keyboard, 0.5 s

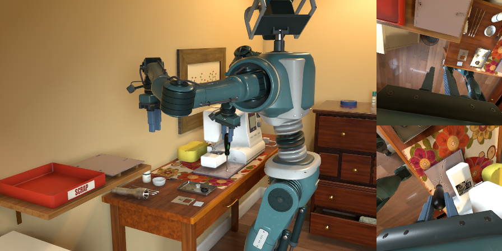R 172 428 1705, 2 96 27, -70 -18 69, 25. L -120 284 1293, 0 100 0, 51 0 86, 23. Base. Camera 1382, 0 21 98, 100 2 0

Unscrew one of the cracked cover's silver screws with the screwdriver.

R> w1 i1 e57 j16 x25
